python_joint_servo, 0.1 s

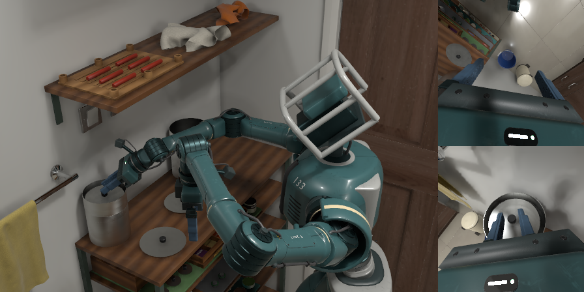R joints 86 34 -86 79 -131 49 49, 711 -165 192, 80 13 -59, 16 -99 0, 30. L joints 127 44 -96 107 -58 101 -115, 379 171 329, 0 0 -100, 0 100 0, 110. Torso joints 392. Base. Camera 224 1253 1176, 7 -86 -50, -100 -7 -2
right.servo_j([1.500, 0.600, -1.498, 1.377, -2.294, 0.863, 0.861])
right.gripper.move(0.030)
left.servo_j([2.217, 0.763, -1.667, 1.867, -1.018, 1.767, -2.004])
left.gripper.move(0.110)
torso.move(0.392)
base.move(0.000, 0.000, 0.000)

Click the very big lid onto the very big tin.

right.servo_j([1.522, 0.685, -1.485, 1.507, -2.286, 0.960, 0.908])
right.gripper.move(0.036)
left.servo_j([2.218, 0.762, -1.667, 1.866, -1.017, 1.768, -2.003])
